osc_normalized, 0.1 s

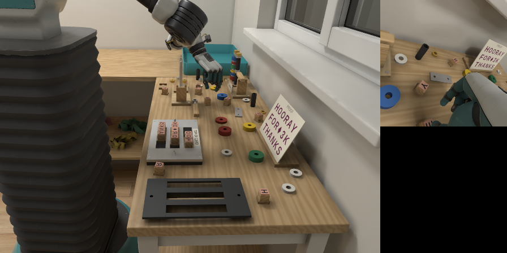R 212 -560 78, 0 0 -100, -57 -82 0, 16, tips 15 25 124, 15 69 126, 6 43 74, -10 41 66, -21 39 59. Base. Camera -891 -515 473, 89 3 -46, 5 -100 2

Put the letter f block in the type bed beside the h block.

[0.000, 0.000, 0.000, 0.000, 0.000, 0.000, 0.67, 0.000, 0.000, 0.000, 0.000, 0.000, 0.000, 0.000, 0.000, 0.000, 0.000, 0.000, 0.000, 0.000, 0.000, 0.000, 0.131, -0.002, 0.072]
